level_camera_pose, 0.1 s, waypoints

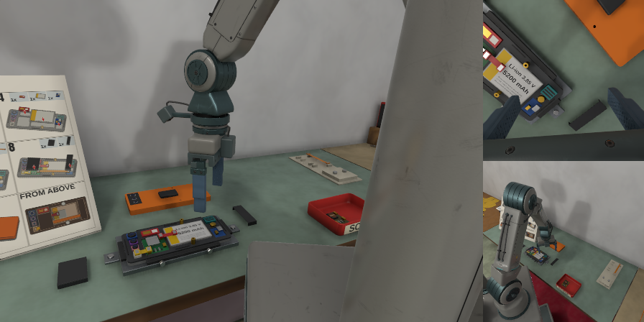R -49 259 530, 1 100 -1, 19 0 98, 108. Base. Camera 325, 2 34 94, 100 -5 0
R488565383501600499519500598108 B500500500

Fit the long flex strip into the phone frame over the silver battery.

R498564396501600500552500585110
